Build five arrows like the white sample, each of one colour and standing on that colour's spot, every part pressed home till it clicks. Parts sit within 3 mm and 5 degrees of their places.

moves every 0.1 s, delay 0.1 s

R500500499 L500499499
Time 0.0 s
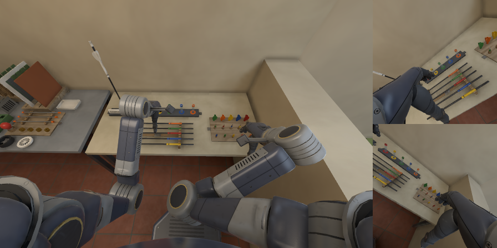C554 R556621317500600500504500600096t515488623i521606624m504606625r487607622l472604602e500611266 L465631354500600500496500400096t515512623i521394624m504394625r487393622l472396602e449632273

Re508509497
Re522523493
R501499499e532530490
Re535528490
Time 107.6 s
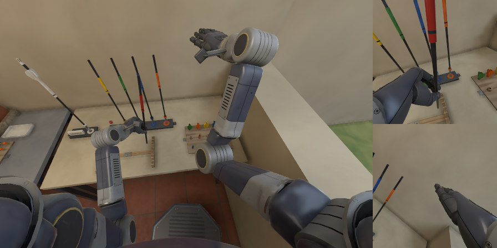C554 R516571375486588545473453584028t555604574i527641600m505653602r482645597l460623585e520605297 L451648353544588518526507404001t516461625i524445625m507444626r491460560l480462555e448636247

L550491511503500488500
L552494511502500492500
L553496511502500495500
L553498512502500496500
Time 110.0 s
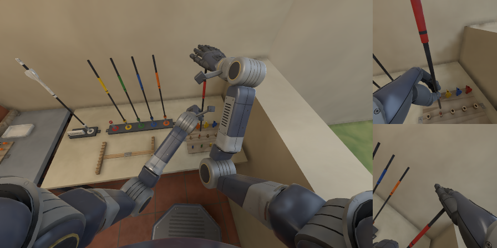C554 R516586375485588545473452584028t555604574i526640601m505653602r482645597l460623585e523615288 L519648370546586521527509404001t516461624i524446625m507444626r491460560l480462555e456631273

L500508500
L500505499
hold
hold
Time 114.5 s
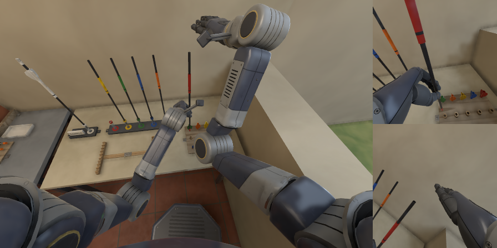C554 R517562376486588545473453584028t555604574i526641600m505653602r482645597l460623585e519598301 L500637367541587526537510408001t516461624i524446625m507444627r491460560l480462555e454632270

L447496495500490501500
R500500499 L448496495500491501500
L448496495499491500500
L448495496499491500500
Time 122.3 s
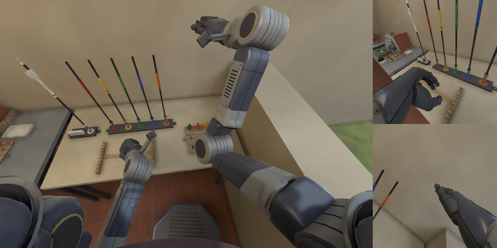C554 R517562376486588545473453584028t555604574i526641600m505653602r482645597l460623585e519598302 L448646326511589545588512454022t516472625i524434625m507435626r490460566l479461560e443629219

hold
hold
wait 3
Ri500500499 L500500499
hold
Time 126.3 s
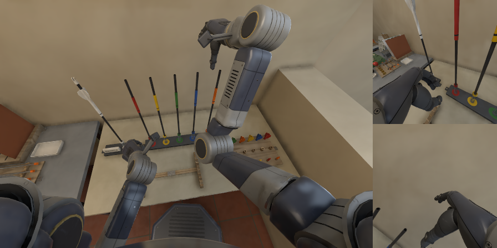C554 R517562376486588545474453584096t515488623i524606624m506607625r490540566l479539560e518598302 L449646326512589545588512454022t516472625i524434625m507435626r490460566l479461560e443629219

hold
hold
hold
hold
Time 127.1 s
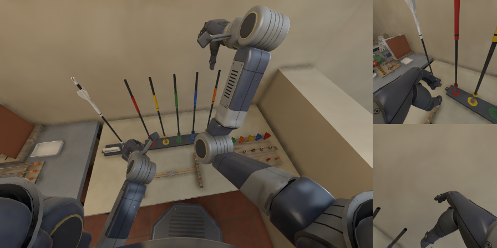C554 R518563376486588545473453584096t515488623i524605625m506606625r490540566l479539560e519599301 L449646326512589545588511454022t516472625i524434625m507435626r490460566l479461560e443629219

R532529497496501499500i500489500m500488500
R537533496495501499500i500490499m500488500
R538535496495502499500i500489500m500488500
R539535496495502499500t500501498i500489500m500488500
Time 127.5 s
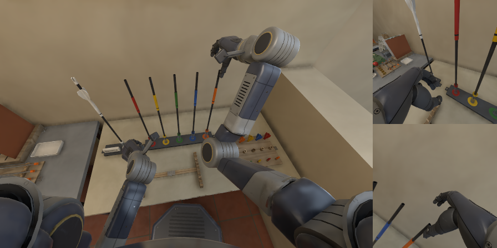C554 R533578375489591539474459588069t515505626i524588625m506589625r490540566l479539560e527607299 L449646326512589545588511454022t516472625i524434625m507435626r490460566l479461560e443629219

R539535496495501499500t500510499i500488500m500488500
R538536496495501499500t500512500i500488500m500488500e514513493
R538536496495502498500t500512500i500490500m500490500
R538536496495502498500t500511500i500495500m500495500
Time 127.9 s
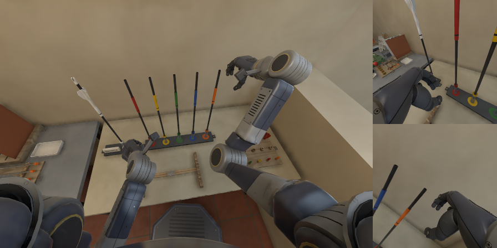C554 R550594373491594532476467591045t515513624i524574625m506574625r490540566l479539560e534614296 L449646326512589545588511454022t516472625i524434625m507435626r490460566l479461560e443629219

R538536496495502499500t499500500i500499500m500499500
R538535497495502499500t501512498i499492498m500493498r500501499l500500499
R539535497495502499500t500502500i500499500m500499500r500501500l501500500
R538536496495501499500t500504500l501500500
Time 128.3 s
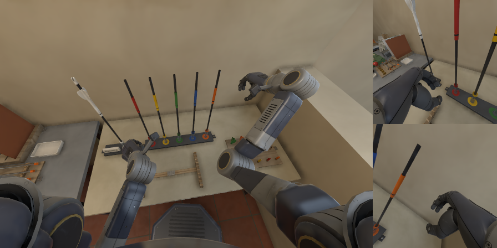C554 R567610372493597525478474594030t515522624i523567625m506568624r490540566l479539559e541618293 L449646326512589545588511454022t516472625i524434625m507435626r490460566l479461560e443629219

R538536496495502499500t500510498i500497499m500496499r500500499l500500499
R538535496496502498500t502527491i499487496m500487495r500500497l500500498e513503499
R538535496496501498500t500503500i500499500m500499500r500499500l499500500e513501500
R537535496495501499500t499491503i501506502m500506502l500500501
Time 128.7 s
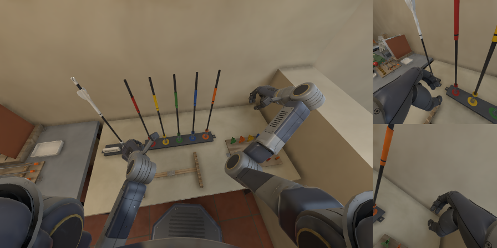C554 R582624370495598519480481596015t516533622i523563624m506563623r490540565l479539559e546619292 L449646326512589545588511454022t516472625i524434625m507435626r490460566l479461560e443629219

R538535497495502499500r500500502
R538536497495502498500
R538535496495502498500
R538535496496502498500
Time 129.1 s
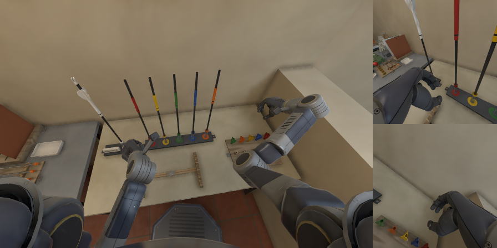C554 R601643369497599510482490598029t515525625i524569626m506569625r490540566l478539559e556618293 L449646326512589545588511454022t516472625i524434625m507435626r490460566l479461560e443629219

R537535497496502498500
R536535497496502499500
R534535496496502499500
R525536497497501498500
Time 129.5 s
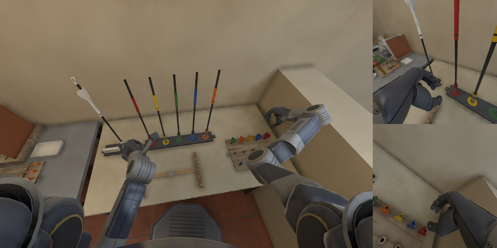C554 R616657368498600504484496599030t515524625i524569626m506569625r490540566l478539560e564616294 L449646326512589545588511454022t516472625i524434625m507435626r490460566l479461560e443629219

R516536498498500498500
R507529498
R501519499
R499509500
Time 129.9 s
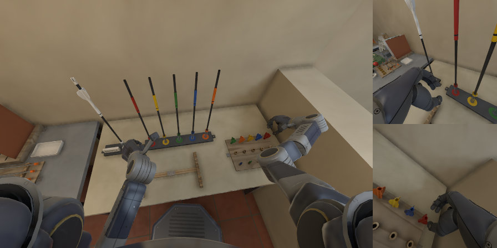C554 R624673367500600500484500599030t515524625i524569626m506569625r490540566l478539560e572614294 L448646326512589545588512454022t516472625i524434625m507435626r490460566l479461560e443629219

R499502499500501500500
R499499499
hold
R499500499
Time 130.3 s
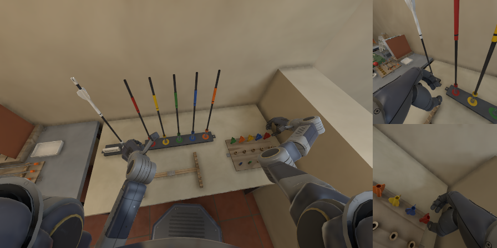C554 R624675367500600500485500599030t515524625i524569626m506569625r490540566l478539560e572614294 L449646326512589545588512454022t516472625i524434625m507435626r490460566l479461560e443629219

R499506499
R499513499
R500517500
R500518500
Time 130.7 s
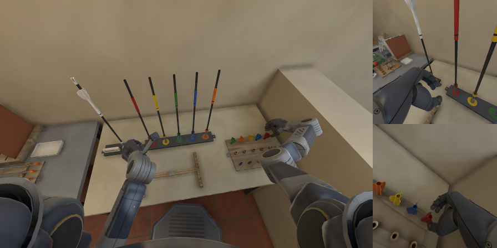C554 R624679367500600500485500599030t515524625i524569626m506569625r490540566l478539560e573614293 L449646326512589545588512454022t516472625i524434625m507435626r490460566l479461560e443629219

R499516499501500499500
R498512499
R499506499
R500501499500500500500
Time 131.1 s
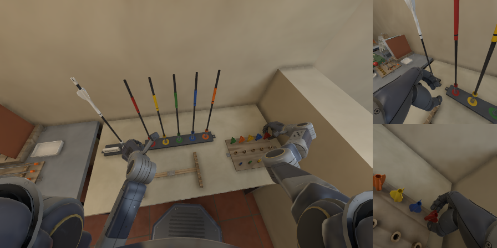C554 R624686367500600500485500599030t515524625i524569626m506569625r490540566l478539560e575614293 L449646326512589545588512454022t516472625i524434625m507435626r490460566l479461560e443629219

hold
hold
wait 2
R498499499
hold
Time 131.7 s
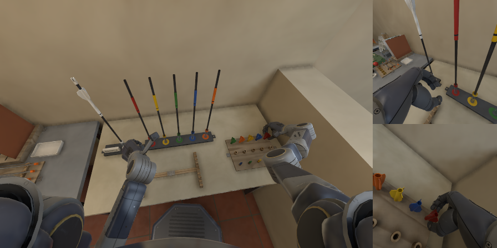C554 R624686367500600500485500599030t515524625i524569626m506569625r490540566l478539560e576613293 L449646326512589545588512454022t516472625i524434625m507435626r490460566l479461560e443629219

hold
R499498500
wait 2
Rt500507500i500494500m500495500
hold
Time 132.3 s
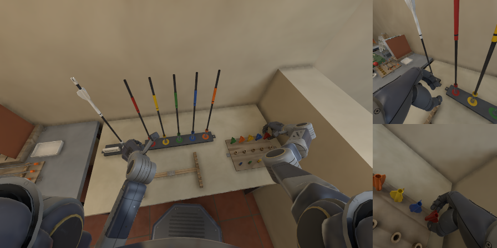C554 R623686367500600500485500599030t515524625i524569626m506569625r490540566l478539560e575613293 L449646326512589545588512454022t516472625i524434625m507435626r490460566l479461560e443629219

Ri500494500m500495500
Rt500506500i500494500m500495500
Rt500505500i500494500m500495500
Rt500505500i500494500m500495500
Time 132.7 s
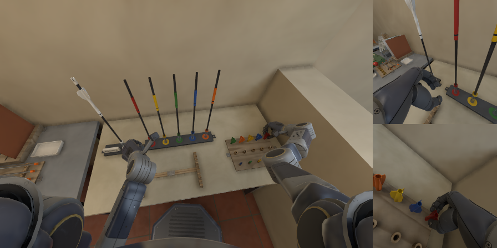C554 R623686367500600500485500599016t515532625i524562626m506563625r490540566l478539560e575613293 L449646326512589545588512454022t516472625i524434625m507435626r490460566l479461560e443629219

Rt500506500i500493500m500495500
Rt500506500i500494500m500495500
Rt500500499i499494499m500497500
Rt501506498i499497499m500498499
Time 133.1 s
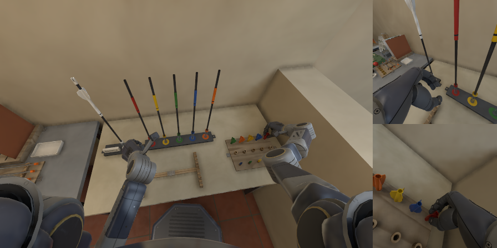C554 R623686367500600500485500599006t515536625i525555626m506558626r490540566l478539560e575613293 L449646326512589545588512454022t516472625i524434625m507435626r490460566l479461560e443629219

Rt501511496i498497498m500497498r500500498l501500498
Rt502514495m500496497r500500497
R499493498t501510497m500497498l501500497
R499483499m500496498r500500497
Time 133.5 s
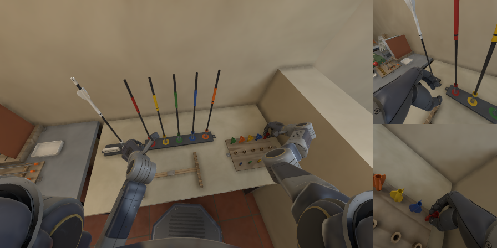C554 R623686367500600500485500599004t515538624i524555626m506558625r490540564l479539558e575614293 L449646326512589545588512454022t516472625i524434625m507435626r490460566l479461560e443629219

R499473499t501507498i499495498r500500497l501500497e490500504
R499464499
R494459498500499500500r500500497l500500498
R488457496t501509497m499495498l500500498
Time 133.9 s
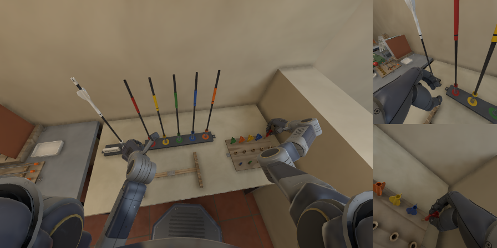C554 R623673367500600500485500599004t515537624i524554625m507558625r490540561l479539555e570615294 L449646326512589545588512454022t516472625i524434625m507435626r490460566l479461560e443629219

R479457493500498500500t501510496m499494497r500501497l500500498
R470458491500497500500t501512496i499495498l500501498
R465459490500496501500m500494497
R463460490499495501500t501511497r499501499l500501499
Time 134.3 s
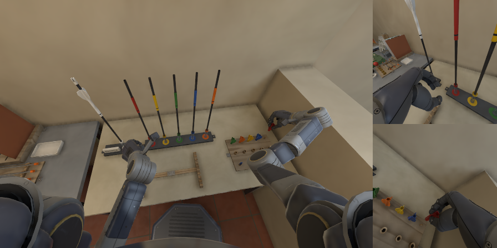C554 R615657364501600501482499598003t515538624i524554625m506558625r490540558l479540553e563618293 L449646326512589545588512454022t516472625i524434625m507435626r490460566l479461560e443629219

R462461490499496500500l500501499e481503500
R461462490500496500500e481502500
R460463489500496501500r500501499l500501499e483501500
R459464489499496501500
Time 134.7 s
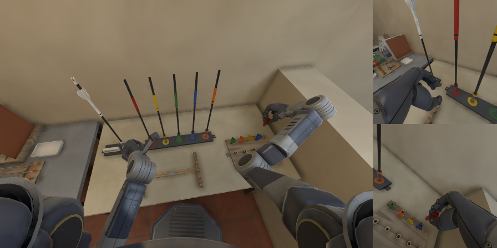C554 R599640360501600501476499597003t515538624i524554625m506558625r490541557l478541552e554620291 L449646326512589545588512454022t516472625i524434625m507435626r490460566l479461560e443629219

R458465490499495501500
R457466491500495501500
R456467491500496501500
R456468490499496500500
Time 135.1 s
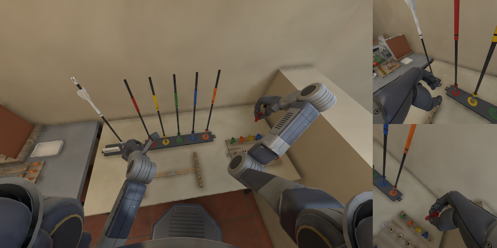C554 R580624356500600501470499595003t515538624i524554625m506558625r490542556l478542551e548620291 L449646326512589545588512454022t516472625i524434625m507435626r490460566l479461560e443629219

R464474491499496500500
R476483494
R486489496500498501500
R489492497
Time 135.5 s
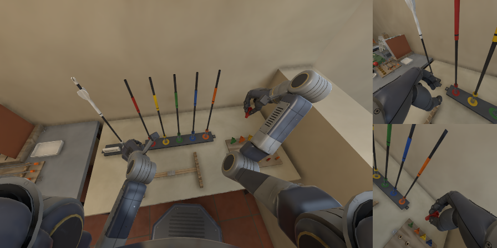C554 R565613353501600500465500594003t515538624i524554625m506558625r490542556l478542551e543618293 L449646326512589545588511454022t516472625i524434625m507435626r490460566l479461560e443629219

R489492497500499500500
R489490497500499500500
R490487499501499500500e518503500
R487489497501499500500e544510493
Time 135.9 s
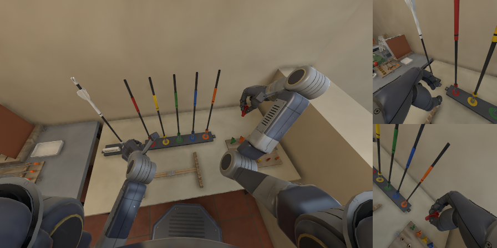C554 R560610352500600500463500593003t515538624i524554625m506558625r490542556l478542551e541617294 L449646326512589545588511454022t516472625i524434625m507435626r490460566l479461560e443629219

R480488493500498501500e554507492
R473483492499497501500e550497498
R468478492499497501500e542488506
R462474491500496501500e536479513
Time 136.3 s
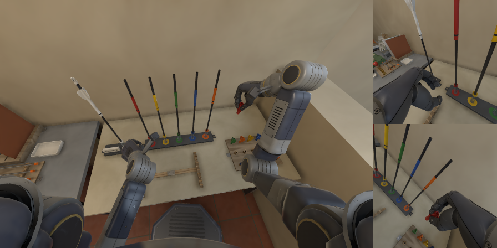C554 R551603350501600500461500592003t515538624i524554625m506558625r490542556l478542551e561619292 L449646326512589545588512454022t516472625i524434625m507435626r490460566l479461560e443629219

R457470490500496501500e530471520
R456468489500496501500e521465525
R456467489500495501500e511462528
R455467489500495501500e501459529
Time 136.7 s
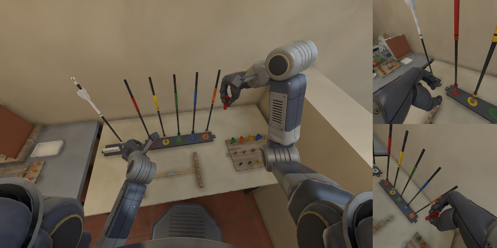C554 R532590346501600500455500589003t515538624i524554625m506558625r490542556l478542551e575603303 L449646326512589545588511454022t516472625i524434625m507435626r490460566l479461560e443629219

R455467490500496501500e494459527
R455467490500496501500e493454525
R455468489501495500500e494449522
R455468490501496500500e491446519
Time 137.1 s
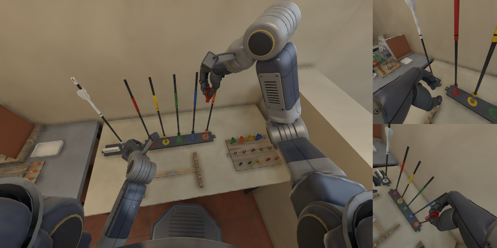C554 R515577342500600500450500586003t515538624i524554625m506558625r490542556l478542551e573588312 L449646326512589545588511454022t516472625i524434625m507435626r490460566l479461560e443629219

R455469492500496501500e490444514
R453472495500496501500e486446510
R452475499500496501500e483446505
R451478505500496501500e474457503 Le500499501
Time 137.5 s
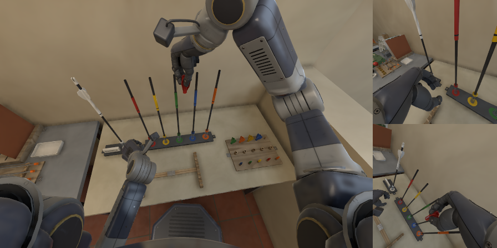C554 R494564339501600500444500583003t515538624i524554625m506558625r490542556l478542551e568563318 L449646326512589545588512454022t516472625i524434625m507435626r490460566l479461560e443629219

R450482511500497501500e464471502
R450488517501497501500
R451492521501497501500
R452495524
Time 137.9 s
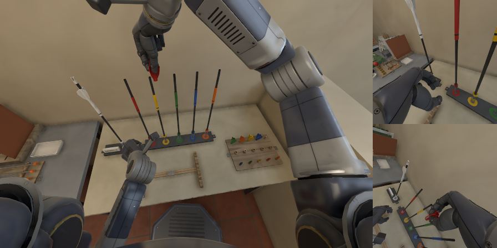C554 R473556344501600499440501580003t515538624i524554625m506558625r490542556l478542551e553548319 L449645326512589545588511454022t516472625i524434625m507435626r490460566l479461560e443629219

R455498526501498500500
R460499523501498500500
R467501518
R479505512501499501500
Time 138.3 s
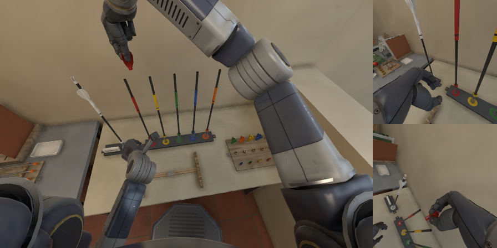C554 R453555354501600499438501579003t515538624i524554625m506558625r490542556l478542551e533544316 L449645326512589545588511454022t516472625i524434625m507435626r490460566l479461560e443629219

R490508507
R498507503501499500500
hold
hold
